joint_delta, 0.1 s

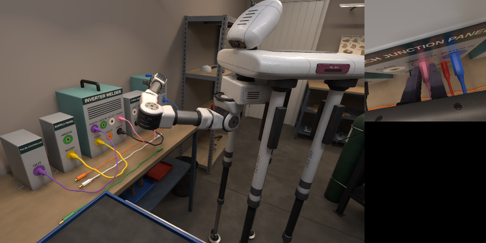R joints -18 97 75 122 107 84 -63, 615 -356 162, 42 -38 -82, -67 -74 -1, 14. Torso joints 596. Base. Camera 609 783 558, -19 -90 -39, -98 19 3

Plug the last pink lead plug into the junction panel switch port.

R500500500501497502500515 B500500500
